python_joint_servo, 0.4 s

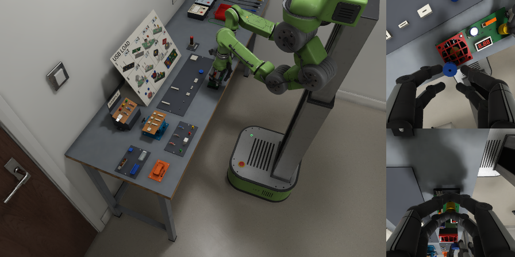R joints -6 -34 57 84 155 129 -34, 387 -74 904, 1 36 -93, -100 0 -1, 0, tips 18 -7 146, 18 6 146, -18 5 145, -18 -8 145. L joints -23 -49 83 71 132 131 -144, 359 81 931, 1 0 -100, -49 -87 -1, 30, tips 19 24 146, 18 -21 145, -18 -17 147, -18 18 146. Torso joints 781. Base. Camera 87 1127 1997, 22 -54 -81, -93 -37 -1
right.servo_j([-0.112, -0.596, 0.995, 1.458, 2.706, 2.244, -0.596])
right.gripper.move(0.000)
right.move_thumb(0.018, -0.007, 0.146)
right.move_index(0.018, 0.006, 0.146)
right.move_middle(-0.018, 0.005, 0.145)
right.move_ring(-0.018, -0.008, 0.145)
left.servo_j([-0.401, -0.863, 1.451, 1.244, 2.299, 2.295, -2.515])
left.gripper.move(0.030)
left.move_thumb(0.019, 0.024, 0.146)
left.move_index(0.018, -0.021, 0.145)
left.move_middle(-0.018, -0.017, 0.147)
left.move_ring(-0.018, 0.018, 0.146)
torso.move(0.781)
base.move(0.000, 0.000, 0.000)

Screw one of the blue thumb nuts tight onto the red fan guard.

right.servo_j([-0.121, -0.590, 0.983, 1.447, 2.702, 2.230, -0.584])
right.move_thumb(0.018, -0.004, 0.145)
right.move_index(0.018, 0.003, 0.145)
right.move_middle(-0.018, 0.002, 0.144)
right.move_ring(-0.018, -0.004, 0.144)
left.servo_j([-0.445, -0.758, 1.330, 1.313, 2.219, 2.403, -1.843])
left.gripper.move(0.032)
left.move_thumb(0.019, 0.023, 0.147)
left.move_index(0.018, -0.024, 0.146)
left.move_middle(-0.018, -0.023, 0.147)
left.move_ring(-0.018, 0.022, 0.146)
